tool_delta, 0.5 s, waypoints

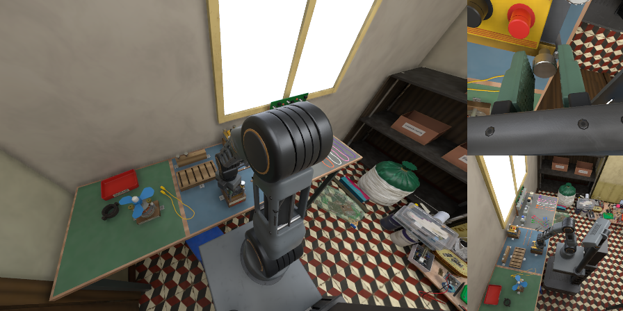R -22 609 350, 0 100 -2, 78 -1 -62, 26. Base. Camera 763, 0 75 67, 100 0 0

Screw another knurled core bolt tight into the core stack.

R500499500500500501476
